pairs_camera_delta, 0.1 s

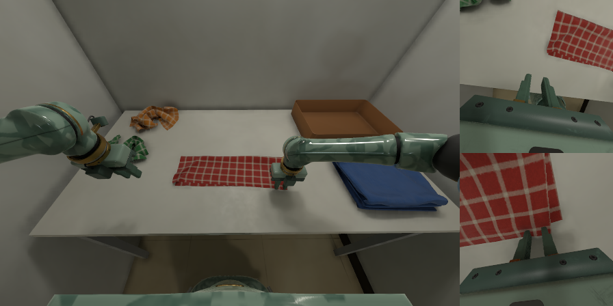R 200 130 604, 0 66 75, 100 1 -1, 22. L -282 60 441, 9 49 87, 100 -5 -7, 22. Base. Head 0 49. Camera 554, 0 -66 -75

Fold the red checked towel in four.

R: position x=+1 y=-2 z=-2 rotation rx=-0.1 ry=+0.1 rz=+0.0 | L: position x=+0 y=+0 z=+0 | base forward=+0 left=+0 turn_left=+0.0
